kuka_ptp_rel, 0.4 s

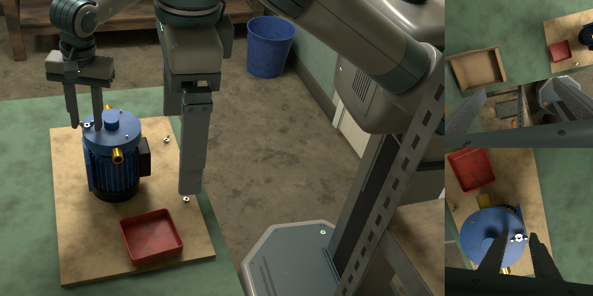R joints 101 2 -104 50 -73 87 -27, 753 5 1048, 0 0 -100, 96 -29 0, 40. L joints 123 -8 83 58 -114 -115 -58, 621 453 1373, 0 0 -100, 0 -100 0, 128. Torso joints 730. Camera 698 886 1761, -21 -72 -66, -97 20 9

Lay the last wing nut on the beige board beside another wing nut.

R: PTP_REL {A1 0.32, A2 0.11, A3 -0.54, A4 0.81, A5 0.10, A6 -0.61, A7 12.35}
R: GRIP(0.0)
